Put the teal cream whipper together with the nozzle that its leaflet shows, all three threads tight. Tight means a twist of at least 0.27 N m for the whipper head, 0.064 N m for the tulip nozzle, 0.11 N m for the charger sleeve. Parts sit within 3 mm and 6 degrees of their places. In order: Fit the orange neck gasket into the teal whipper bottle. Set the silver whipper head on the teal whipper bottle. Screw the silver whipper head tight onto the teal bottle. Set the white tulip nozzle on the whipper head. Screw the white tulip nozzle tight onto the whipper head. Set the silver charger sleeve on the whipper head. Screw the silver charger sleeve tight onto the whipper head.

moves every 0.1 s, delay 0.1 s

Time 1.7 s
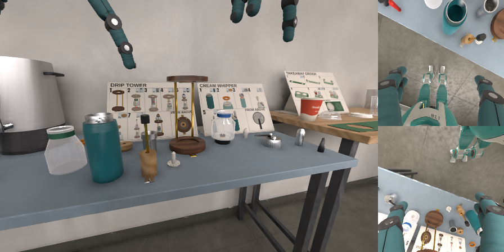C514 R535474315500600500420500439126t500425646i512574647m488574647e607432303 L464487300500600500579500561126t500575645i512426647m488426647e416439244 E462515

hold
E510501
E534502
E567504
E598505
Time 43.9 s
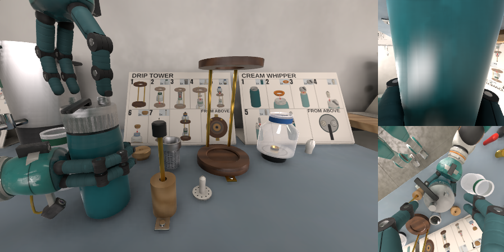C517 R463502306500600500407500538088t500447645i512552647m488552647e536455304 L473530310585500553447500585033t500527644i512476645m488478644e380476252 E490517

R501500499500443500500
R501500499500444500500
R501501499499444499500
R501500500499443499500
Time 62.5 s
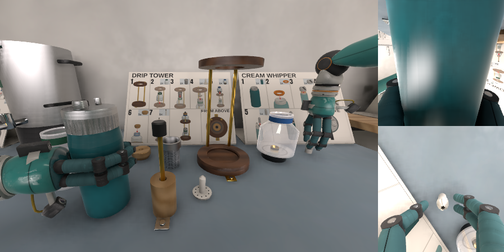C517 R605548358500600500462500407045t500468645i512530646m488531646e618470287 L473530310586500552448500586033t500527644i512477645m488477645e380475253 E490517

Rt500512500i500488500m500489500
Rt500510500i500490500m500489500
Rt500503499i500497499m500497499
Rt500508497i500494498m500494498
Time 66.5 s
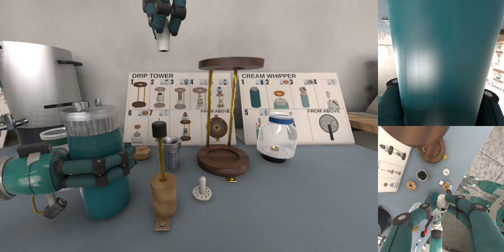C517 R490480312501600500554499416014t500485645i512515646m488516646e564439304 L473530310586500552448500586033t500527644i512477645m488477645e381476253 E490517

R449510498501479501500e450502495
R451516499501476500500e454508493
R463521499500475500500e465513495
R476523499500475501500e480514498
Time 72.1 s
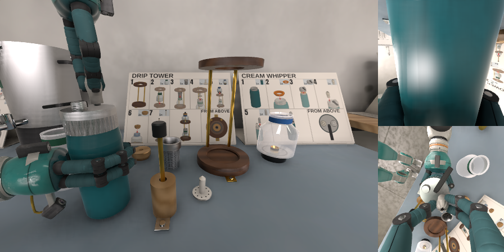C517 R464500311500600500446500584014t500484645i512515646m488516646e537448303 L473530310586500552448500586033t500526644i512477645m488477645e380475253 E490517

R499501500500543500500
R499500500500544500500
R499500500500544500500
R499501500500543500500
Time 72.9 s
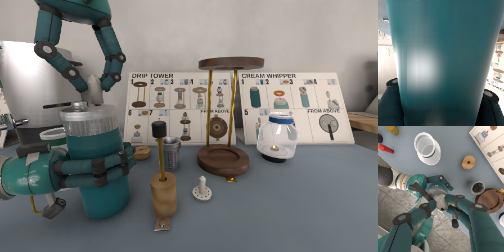C517 R463501311500600500569500572014t500485645i512515646m488516646e537447302 L473530310586500552448500586033t500526644i512477645m488477645e380475253 E490517

R500501501500543500500
R500501500500531500500
hold
R500501500500502500500
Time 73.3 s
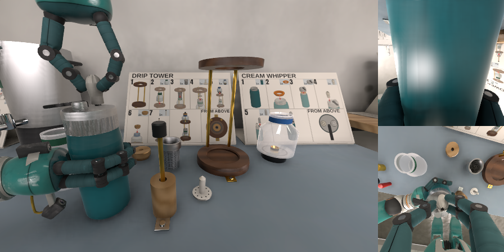C517 R463501311500600500596500528014t500485645i512515646m488516646e537446302 L473530310586500552448500586033t500526644i512477645m488477645e380475253 E490517

hold
Rt500512495i500491497m500492498
Rt500506498i500496499m500496499
R500501499500499500500t500499500i500501500m500501500
R500501499500498500500t500498500i500502500m500501500
R500501500500497500500t500497500i500503500m500503500
R500501500499482500500t500496500i500504500m500504500
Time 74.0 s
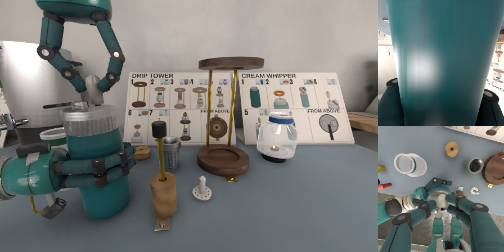C517 R463501311500600500596500529017t500483645i512517646m488517646e537446302 L473530310586500552448500586033t500526644i512477645m488477645e380476253 E490517

R500500500499459500500t500494500i500506500m500506500e500501500
R500500500500446500500
R500499499500444501500m500502500
R500501499500443500500t500498500
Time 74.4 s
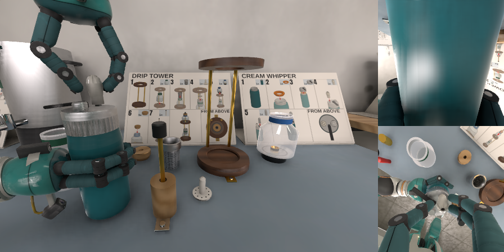C517 R463501311500600500568500573028t500477645i512522646m488523646e537447302 L473530310586500552448500586033t500527644i512477645m488477645e380476253 E490517

R501500500500443500500e500504501
R501500500500443500500
R501500500500443500500
R500501500500443500500e500504501
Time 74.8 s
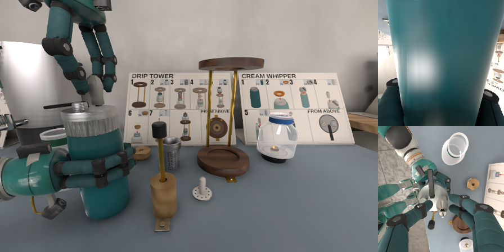C517 R464501311500600500488500599031t500476645i512524646m488523646e537450303 L473530310586500552448500586033t500527644i512477645m488477645e380476253 E490517

R500500500500443500500
R501499500500443500500
R501500500500443500500e500503501
R500500501500443500500
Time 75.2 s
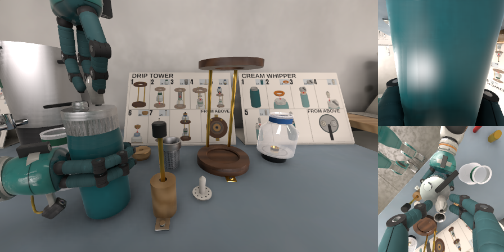C517 R464501311499600500416500555031t500475645i512524646m488523646e537452304 L473530310586500552448500586033t500527644i512477645m488477645e380475253 E490517

R500500501500443500500
R500500500500443500500e499502500
R500500500500443499500
R500500501500443499500
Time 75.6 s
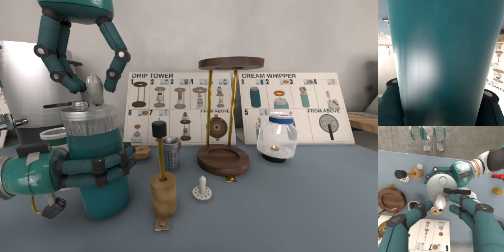C517 R464501311499600500404499471031t500475645i512524646m488523646e537453304 L473530310586500552448500586033t500527644i512477645m488477645e380476253 E490517

R500501501500443500500
R500500501500443500500e500502501
R500500500500443500500 Lt500476491i500509498
R499500500500443500500e499500500
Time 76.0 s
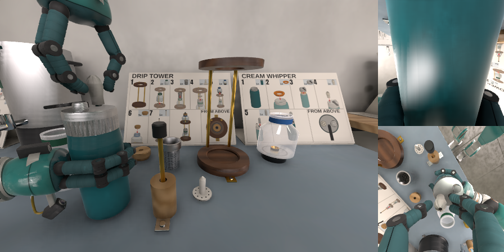C517 R464501311500600500460500408031t500475645i512524646m488523646e537454304 L473530310586500552448500586033t500527644i512477645m488477645e380475253 E490517

R499499500500443500500
R499500500500443500500
R500501500500443500500 Li500507500m500510499
R500500500500443500500e499501500
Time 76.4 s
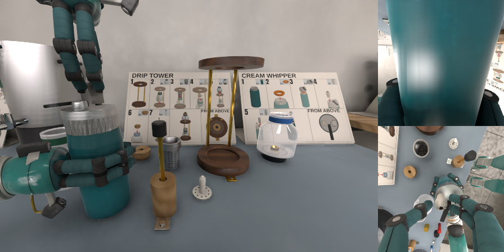C517 R463501311499600500545500411031t500475645i512524646m488523646e537455304 L473530310586500552448500586032t500527644i512478644m488477645e380475253 E490517

R499500500500444500500
R499500500500460500500
R500501500500483500500
hold
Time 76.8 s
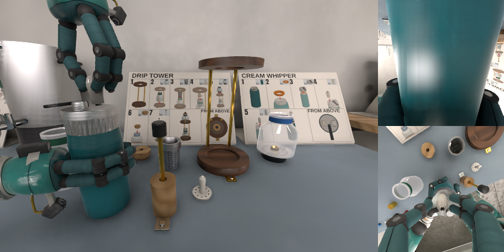C517 R463501311499600499594500466031t500475645i512524646m488523646e536456304 L473530310586500552448500586033t500527644i512476645m488477645e380475253 E490517

hold
R500500500500501500500t500505500i500495500m500495500
R500500500500502500500t500511500i500488500m500489500
Rt500501500i500499500m500500501
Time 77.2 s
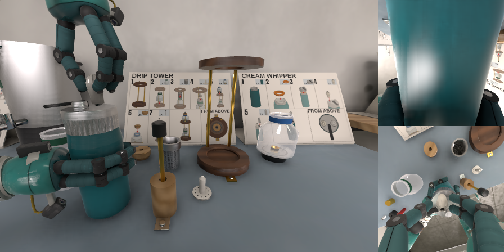C517 R463501311499600500595501469029t500476645i512523646m488522646e536456304 L473530310586500552448500586033t500527644i512476645m488477645e380475253 E490517

R500499499500501500500t500505498i500496499m500496499
R500500499500501500500t500510496i500492497m500493497
R500500500500505500500t500516494i500487496m500488496
R500500501500525500500t500513495e500496499
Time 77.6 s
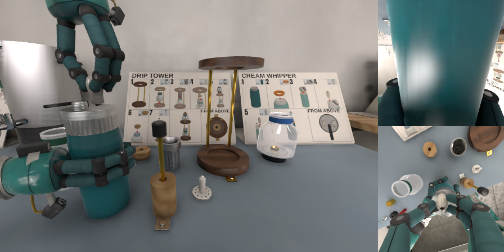C517 R463501311499600500594501467017t500483644i512517646m488516646e536456304 L473530310586500552448500586033t500527644i512476645m488477645e380475253 E490517

R500500500500546500500t500510497i500490497m500493498
R501500500500555500500t500508497i500492497m500495499
R501501500500557500500t500510496i500490496m500494498
R501500500500557500500t500512495m500493497e501497501
